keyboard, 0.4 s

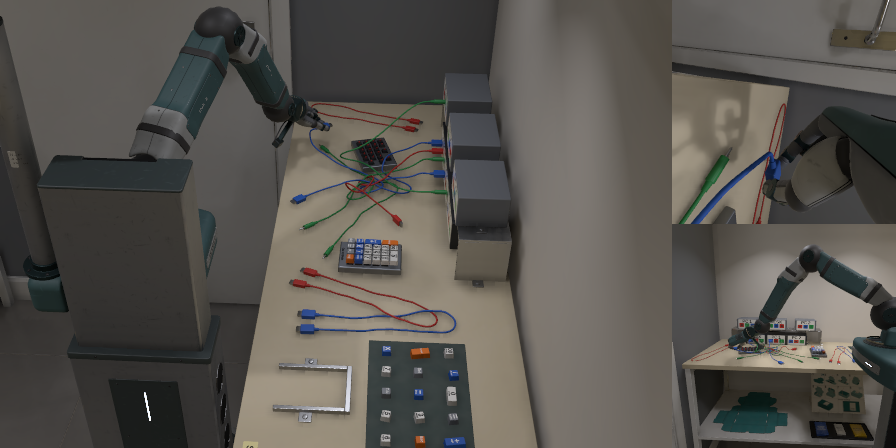R -32 1115 1921, 73 63 27, -35 0 94, 7, tips 15 31 124, 16 61 125, 7 45 63. Base. Camera 1184, 0 60 80, 100 0 0

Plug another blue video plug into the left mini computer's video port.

> a17 r23 s82 e2 x7 thumb 1 9 -4 index 1 -8 -3
